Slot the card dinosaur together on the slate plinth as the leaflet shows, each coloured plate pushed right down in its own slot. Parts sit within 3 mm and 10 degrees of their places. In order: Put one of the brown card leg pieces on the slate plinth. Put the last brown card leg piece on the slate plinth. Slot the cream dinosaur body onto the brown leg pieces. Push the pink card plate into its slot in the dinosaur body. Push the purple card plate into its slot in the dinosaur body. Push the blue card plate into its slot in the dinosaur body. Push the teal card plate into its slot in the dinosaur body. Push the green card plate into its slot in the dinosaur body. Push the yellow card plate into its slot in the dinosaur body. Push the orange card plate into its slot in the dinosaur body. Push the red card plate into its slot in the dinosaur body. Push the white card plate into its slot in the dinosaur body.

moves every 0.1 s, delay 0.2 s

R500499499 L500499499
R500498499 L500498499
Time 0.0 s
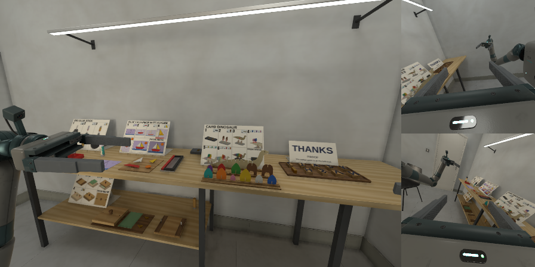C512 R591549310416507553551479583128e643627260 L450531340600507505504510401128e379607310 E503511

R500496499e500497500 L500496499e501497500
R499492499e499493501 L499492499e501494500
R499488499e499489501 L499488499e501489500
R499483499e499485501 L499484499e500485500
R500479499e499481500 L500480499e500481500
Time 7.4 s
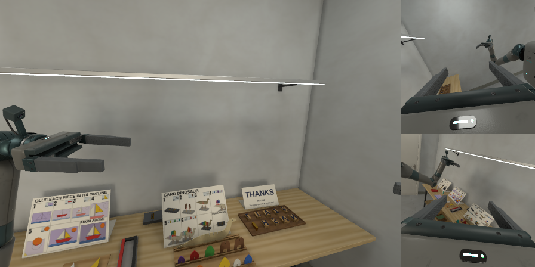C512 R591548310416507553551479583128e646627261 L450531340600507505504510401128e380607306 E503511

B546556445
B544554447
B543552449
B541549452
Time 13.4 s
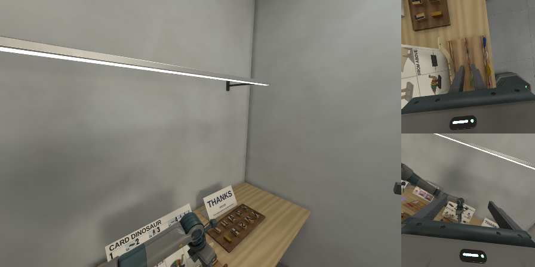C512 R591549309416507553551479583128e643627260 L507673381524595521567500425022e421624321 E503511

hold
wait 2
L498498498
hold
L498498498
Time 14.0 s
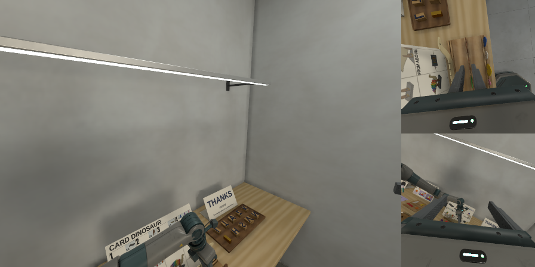C512 R591549309416507553551479583128e643627260 L507673382523595520567500425022e422624321 E503511

hold
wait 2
E504507
E519529
E541562
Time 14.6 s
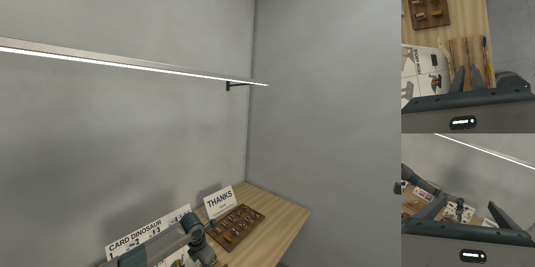C512 R591549309416507553551479583128e643627260 L507672381523595520567500425022e421624321 E503511

E562594
E574614
E574614
E561594
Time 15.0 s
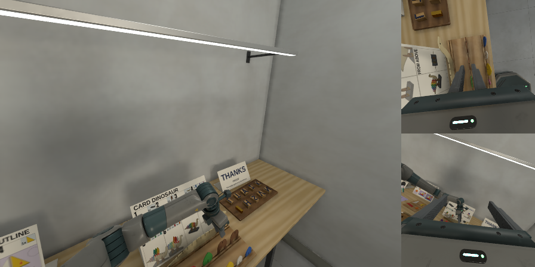C523 R601544296423507564562479576128e646622241 L527668379525595517556500417022e435619331 E510523

E539560
hold
hold
hold
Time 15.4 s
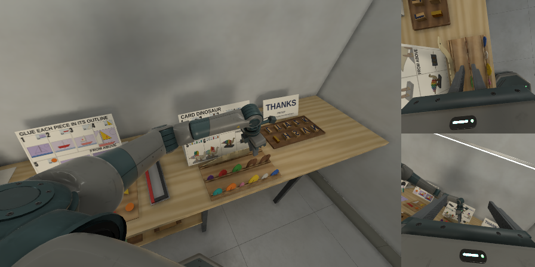C548 R616534269444507582580479556128e645612203 L568658369529595509531500405022e466609348 E526547

hold
hold
hold
L502510500
L506523500
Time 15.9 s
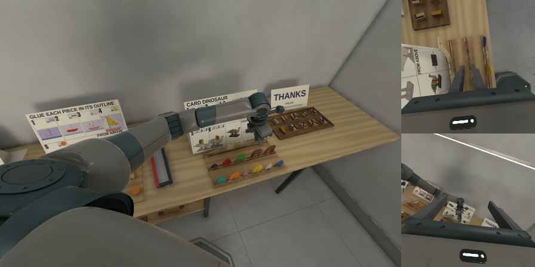C550 R617533267446507584581479554128e644611200 L571657368529595509529500404022e469608349 E527549

L509537500
L510543500501500499500
L507543500
L503538500
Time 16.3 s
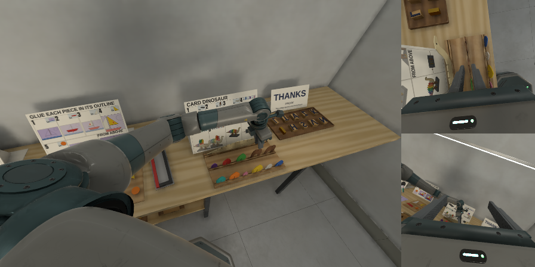C550 R617533267446507584581479554128e644611200 L574665368529595508529500404022e470610347 E527549

L500529500
L499520500
L499511500
hold
